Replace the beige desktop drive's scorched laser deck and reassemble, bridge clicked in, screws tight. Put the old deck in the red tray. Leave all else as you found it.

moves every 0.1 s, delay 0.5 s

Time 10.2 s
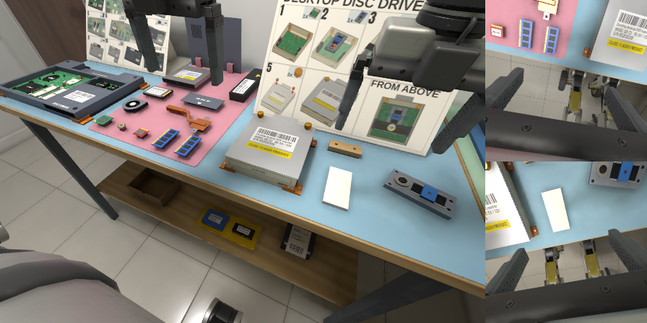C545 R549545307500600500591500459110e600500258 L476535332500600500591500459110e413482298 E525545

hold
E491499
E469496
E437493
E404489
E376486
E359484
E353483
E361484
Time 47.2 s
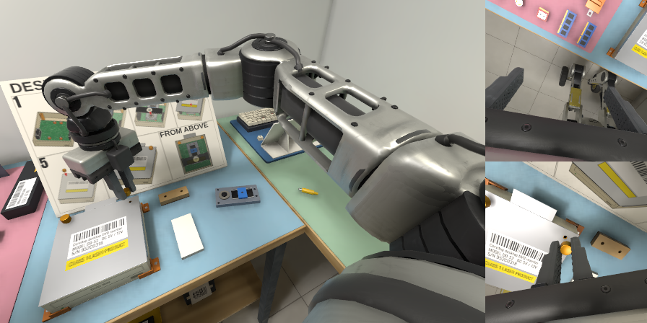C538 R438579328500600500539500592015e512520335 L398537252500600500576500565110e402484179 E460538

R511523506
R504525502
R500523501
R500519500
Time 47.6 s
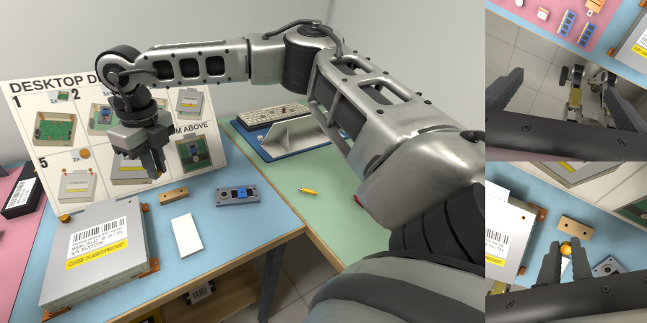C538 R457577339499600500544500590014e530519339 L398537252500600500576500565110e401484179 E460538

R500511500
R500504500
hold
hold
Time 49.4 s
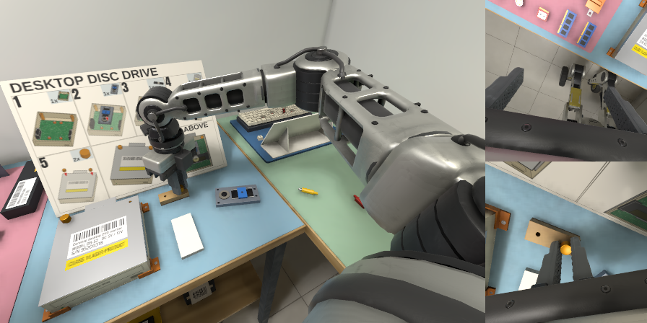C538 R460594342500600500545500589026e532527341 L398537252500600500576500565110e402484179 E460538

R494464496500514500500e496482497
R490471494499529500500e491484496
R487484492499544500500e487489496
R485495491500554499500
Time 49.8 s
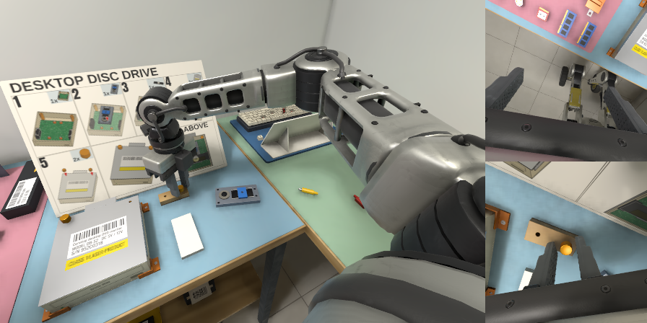C538 R460592342500600500545500589026e532525340 L398537251500600500576500565110e402484179 E460538

R482499490500557500500
R481500490500558500500
R482500490500558500500
R482500490500558500500e481492493
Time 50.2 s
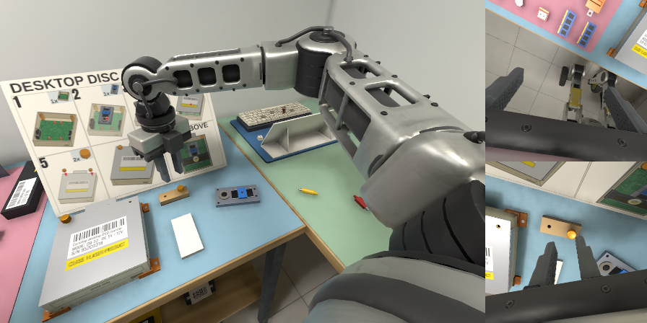C538 R457579340500600500570500572026e528518339 L398537251500600500576500565110e402484179 E460538

R482500490500558500500
R481500490500558500500
R482500490500558500500
R482500490500558500500
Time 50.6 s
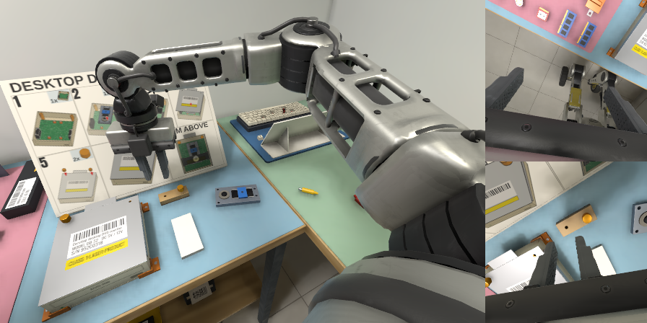C538 R450579336500600500600500496026e520517337 L398537252500600500576500565110e402484179 E460538

R481500490500558500500
R481500489500558500500e481493488
R482500489500558500500
R482499490501558500503
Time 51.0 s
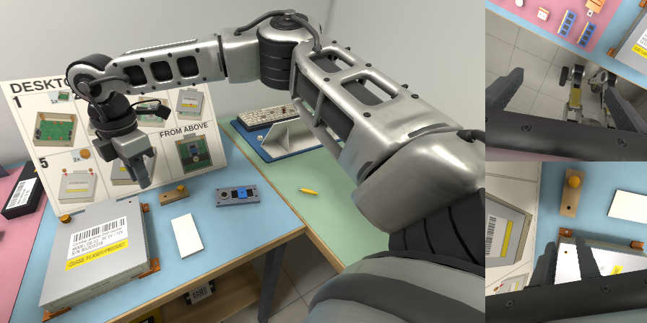C538 R442579331501600500563499422026e512515333 L398537251500600500576500565110e402484179 E460538

R482500490500558500500
R482500490500558500500
R482500490500558500500
R481500490500558500500
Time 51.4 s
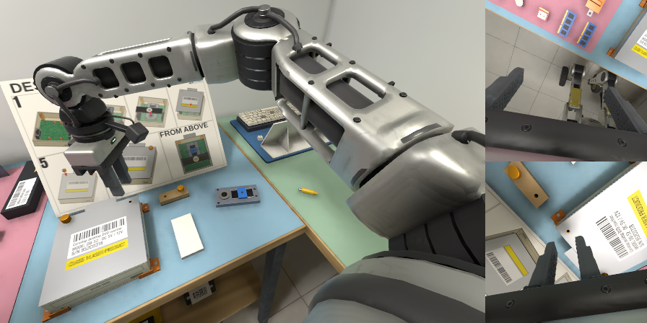C538 R434579327500600500483500401026e504512328 L398537251500600500576500565110e402484179 E460538

R481500490500558500500
R481500490500558500500e481496481
R482500489500558500500
R483500490500558500500
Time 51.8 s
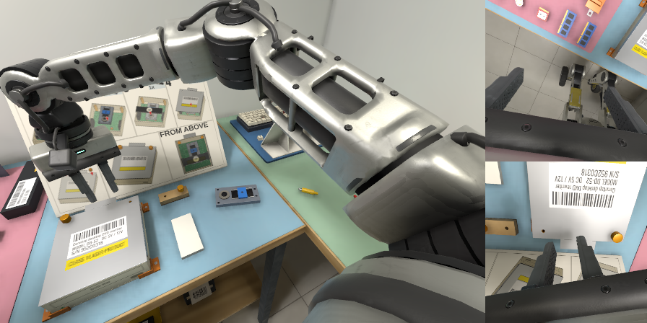C538 R426579322500600500415500448029e496511323 L398537251500600500576500565110e402484179 E460538

R485501491500558500500
R487503493500547500500
R490507494500528500500
R494508497500513500500
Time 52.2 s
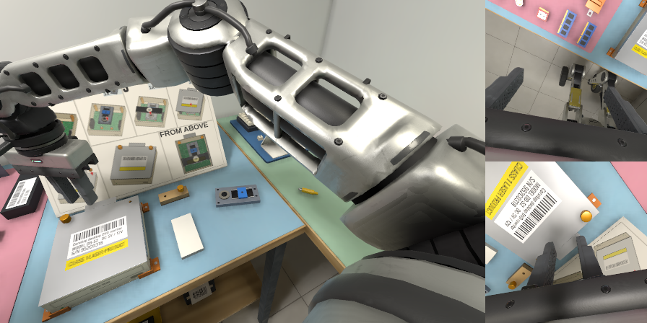C538 R418579318500600500405500530029e488510315 L398537252500600500576500565110e401484179 E460538

R497505498
R499501500500501500500
R500500500
hold
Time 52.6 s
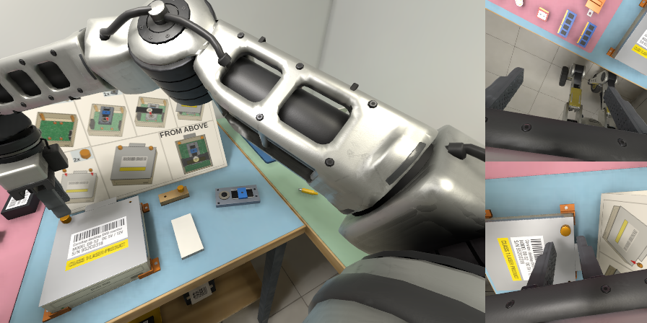C538 R412580315500600500450500587029e483512309 L398537251500600500576500565110e401484179 E460538

R500504500500503500500
R500510501500510500500
R500514500500511500500
R500514500500507500500
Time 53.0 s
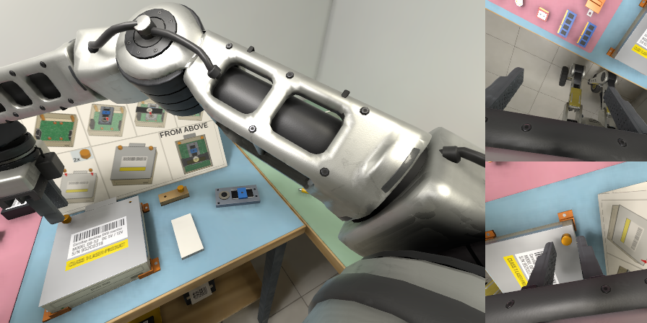C538 R411581314500600500456500590029e482513308 L398537251500600500576500565110e401484179 E460538

R501509500500502500479
R500504500
hold
hold
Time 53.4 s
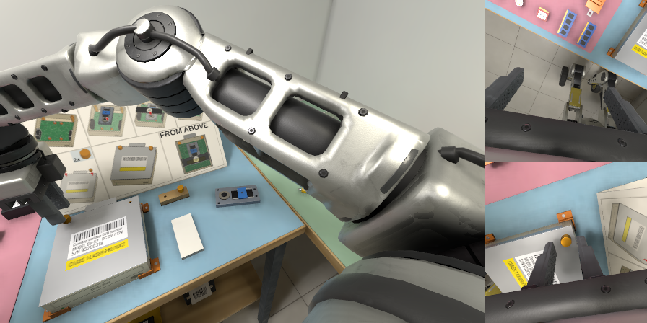C538 R411584314500600500464500593029e481515308 L398537251500600500576500565110e401484179 E460538

R500501500500486500500
R500501500500463500500
R500501500500446500500
R500501500500440500500
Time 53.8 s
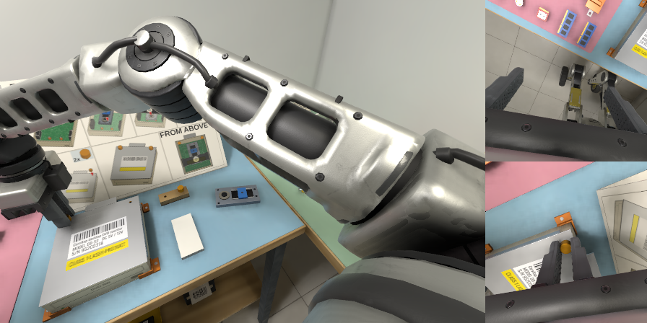C538 R411587314500600500468500595014e481516309 L398537252500600500576500565110e401484179 E460538

R500501500500438500500
R500501500500439500500
R500501500500439500500
R500501500500439500500
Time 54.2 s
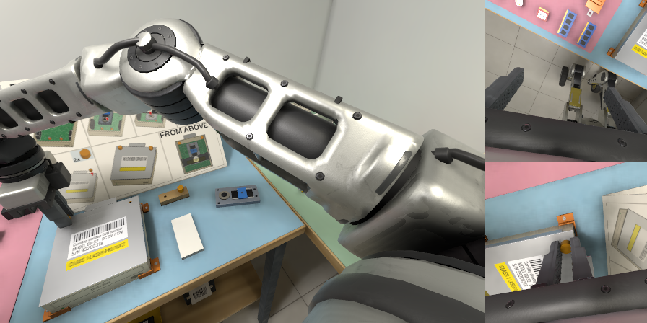C538 R411587314500600500438500578014e481517309 L398537251500600500576500565110e401484179 E460538

R500501500500439500500
R500501500500439500500
R501501500500439500500
R501501500500439500500
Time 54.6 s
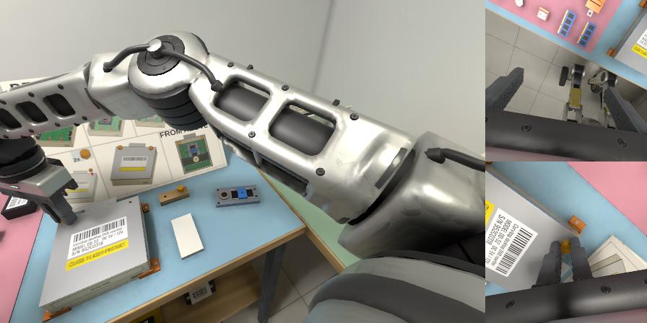C538 R411587314500600500400500500014e482520311 L398537251500600500576500565110e401484179 E460538

R501501500500439500500
R501501500500439500500e501501501
R501501500500439500500
R501501501500439500500
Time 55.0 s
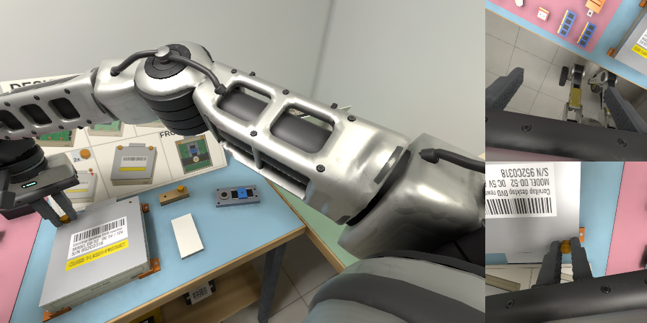C538 R411587314500600500438500422014e482522312 L398537251500600500576500565110e401484179 E460538

R501501501500439500500
R501501501500439500500
R501501500500439500500
R501501500500439500500
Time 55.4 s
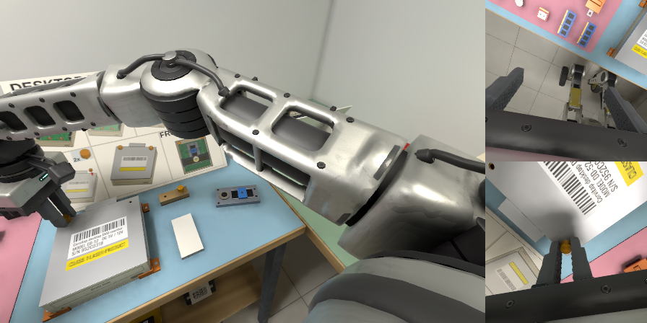C538 R411587314500600500522500402014e483523313 L398537251500600500576500565110e402484179 E460538

R500501500500439500500
R500501501500439500500
R500501501500439500500
R500501501500439501500
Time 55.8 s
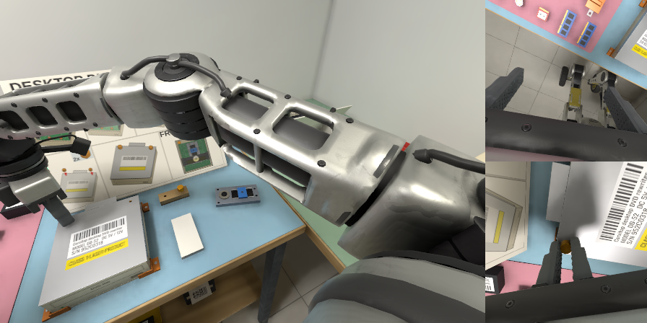C538 R411587314500600500590500456014e483524313 L398537252500600500576500565110e402484179 E460538

R500501500500452501500
R500501500500476500500
hold
hold
